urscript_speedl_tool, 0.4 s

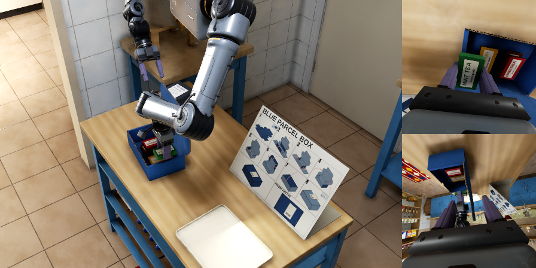R -198 1019 1545, 29 71 -64, 90 3 44, 60. L -146 1171 1255, 0 100 0, -45 0 89, 48. Base. Camera 1282, 0 65 76, 100 0 0

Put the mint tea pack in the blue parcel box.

speedl(in_tool([0.000, 0.000, 0.000, 0.00, 0.00, 0.00]), a=5) # right
rq_move(94) # right
speedl(in_tool([-0.006, 0.126, 0.133, 0.00, 0.00, 0.00]), a=5) # left
rq_move(152) # left
set_base([0.000, 0.000, 0.000])
